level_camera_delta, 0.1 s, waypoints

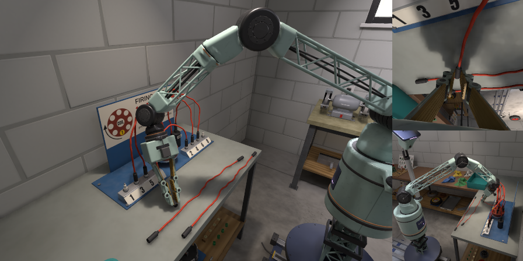R -80 617 596, 27 87 -41, 82 1 57, 15. Base. Camera 661, 1 47 88, 100 -2 0

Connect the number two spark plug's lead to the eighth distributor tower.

R501442510507497516485 B500500500
